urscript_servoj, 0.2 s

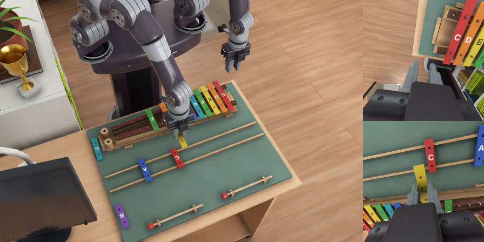R joints -24 29 26 92 0 32 24, 433 -20 93, 1 1 -100, 0 -100 -1, 19. L joints 26 -5 41 128 0 16 -26, 253 281 116, -1 -1 -100, 0 -100 1, 25. Torso joints 651. Base. Camera 1063 -299 1189, -51 23 -83, 40 92 1
servoj([-0.4235, 0.5118, 0.4532, 1.6002, 0.0046, 0.5610, 0.4239]) # right
rq_move(204) # right
servoj([0.4486, -0.0915, 0.7155, 2.2413, 0.0067, 0.2823, -0.4517]) # left
rq_move(188) # left
set_torso([0.651])
set_base([0.000, 0.000, 0.0000])

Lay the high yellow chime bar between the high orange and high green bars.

servoj([-0.4523, 0.3578, 0.5336, 1.7974, 0.0063, 0.4514, 0.4508]) # right
rq_move(255) # right
servoj([0.4474, -0.0907, 0.7153, 2.2402, 0.0057, 0.2821, -0.4495]) # left
